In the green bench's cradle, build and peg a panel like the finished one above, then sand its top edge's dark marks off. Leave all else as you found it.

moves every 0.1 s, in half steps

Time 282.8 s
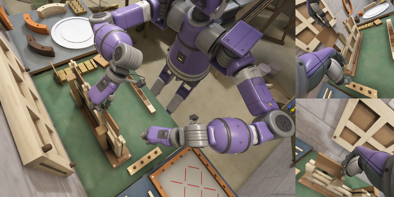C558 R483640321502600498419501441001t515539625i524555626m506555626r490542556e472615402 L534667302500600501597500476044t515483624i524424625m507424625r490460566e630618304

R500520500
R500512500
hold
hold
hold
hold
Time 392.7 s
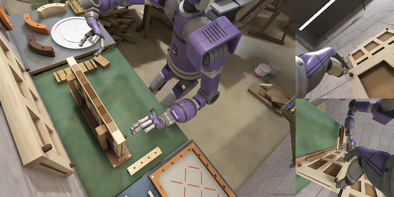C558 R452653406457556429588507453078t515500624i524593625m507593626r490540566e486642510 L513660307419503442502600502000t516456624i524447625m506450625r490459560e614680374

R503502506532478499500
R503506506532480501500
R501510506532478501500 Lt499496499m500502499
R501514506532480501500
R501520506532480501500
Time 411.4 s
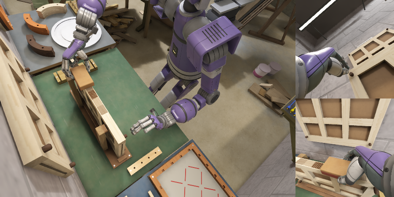C558 R448650368530584455417500444055t515513624i524583625m507583625r490543556e465608479 L513660307419502442502600501000t516456624i524446625m506450625r490459560e614680374

R440508585e512504565 Lt500497499
R454508566e510504547
R491508513e501502506
R528508460e493498467
R555508423e488498439
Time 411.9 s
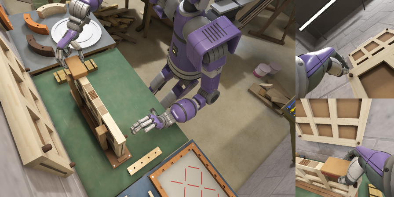C558 R442650377530584455417500445055t514513624i523583625m506584625r490543556e466608485 L513660308419502442502600501000t516456624i524446625m506450625r490459560e614680374

R565510412e487500426
R569510406e490502417
R569510408e494504413
R569510408e500506410
R567510406e505506406
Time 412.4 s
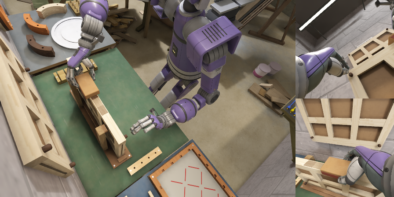C558 R459650354530585456417500445055t514513624i523583625m506584625r490543556e464607464 L513660307419502442502600502000t516456624i524446625m506450625r490459560e614680374

R569510406e511506403
R567510408e517506403
R569510408e525506402
R569510408e531506402
R569510408e539506403
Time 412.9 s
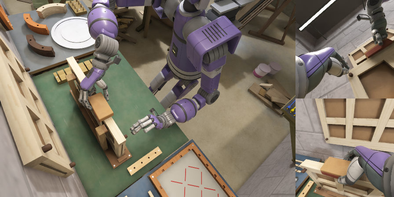C558 R476650329530584456417500445055t514513624i523583625m506584625r490543556e470608439 L513660307419502442502600502000t516456624i524446625m506450625r490459560e614680374

R565510410e545506406
R562510415e548506414
R551510430
R532510459
hold
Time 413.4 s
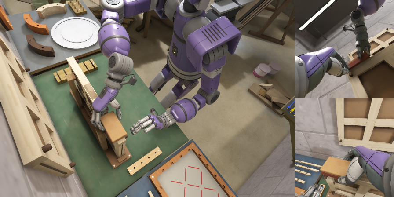C558 R489650311530585456417500445055t514513624i523583625m506584625r490543556e480608420 L513660307419502442502600502000t516456624i524446625m506450625r490459560e614680374

hold
hold
R481510526
R461510557
R440508579e454498578
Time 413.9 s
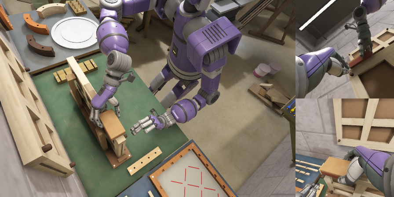C558 R486650316530584455417500444055t515513624i524583625m507583625r490543556e476609426 L513660307419502442502600502000t516456624i524446625m506450625r490459560e615680374

R436508586e456496584
R435508588e460498589
R435508590e465500593
R433508590e473500594
R433508590e479500592
